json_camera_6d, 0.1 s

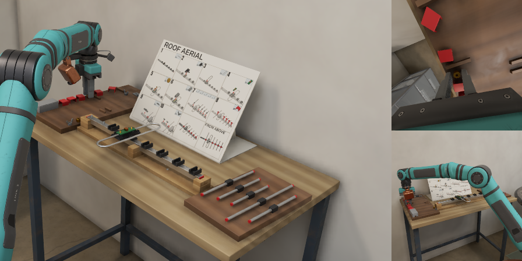R -397 -138 1861, -8 90 43, 64 37 -67, 24. Camera 731, 8 -90 -42
{"arm": {"position": [-0.397, -0.138, 1.861], "rotation": [0.762, -0.220, 0.609, 0.642, 0.375, -0.669], "gripper": 0.024}}

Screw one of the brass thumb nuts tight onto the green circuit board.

{"arm": {"position": [-0.396, -0.139, 1.861], "rotation": [0.762, -0.220, 0.609, 0.642, 0.375, -0.669], "gripper": 0.007}}
